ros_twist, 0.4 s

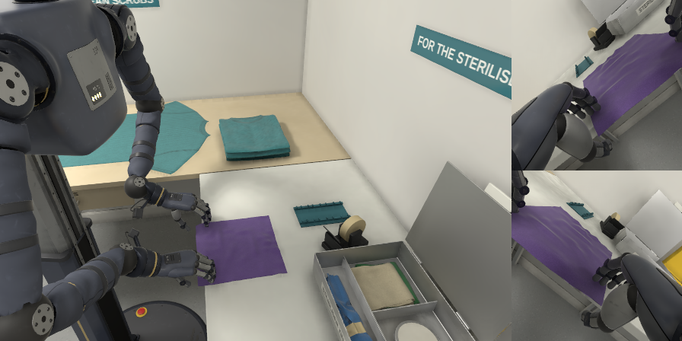R 293 -74 861, 33 13 -94, 87 36 35, 50, tips 15 14 124, 21 79 125, 4 80 125, -12 81 122, -27 82 109. L 246 127 860, 35 3 -94, -93 -7 -35, 50, tips 15 -14 124, 21 -79 125, 4 -80 125, -13 -80 121, -28 -82 109. Base. Camera 496 -663 1611, -6 83 -56, 100 6 -1

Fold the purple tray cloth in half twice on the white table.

right_twist: {linear: {x: 0.000, y: -0.001, z: -0.011}, angular: {x: 0.14, y: -0.32, z: 0.00}}
right_gripper: {position: 0.050}
right_thumb: {thumb_x: 0.000, thumb_y: 0.000, thumb_z: 0.000}
right_index: {index_x: 0.000, index_y: 0.000, index_z: 0.000}
right_middle: {middle_x: 0.000, middle_y: 0.000, middle_z: 0.000}
right_ring: {ring_x: 0.000, ring_y: 0.000, ring_z: 0.000}
right_little: {little_x: 0.000, little_y: 0.000, little_z: 0.000}
left_twist: {linear: {x: -0.002, y: 0.000, z: -0.013}, angular: {x: 0.02, y: -0.36, z: -0.01}}
left_gripper: {position: 0.050}
left_thumb: {thumb_x: 0.000, thumb_y: 0.000, thumb_z: 0.000}
left_index: {index_x: 0.000, index_y: 0.000, index_z: 0.000}
left_middle: {middle_x: 0.000, middle_y: 0.000, middle_z: 0.000}
left_ring: {ring_x: 0.000, ring_y: 0.000, ring_z: 0.000}
left_little: {little_x: 0.000, little_y: 0.000, little_z: 0.000}
cmd_vel: {linear: {x: 0.000, y: 0.000}, angular: {z: 0.000}}
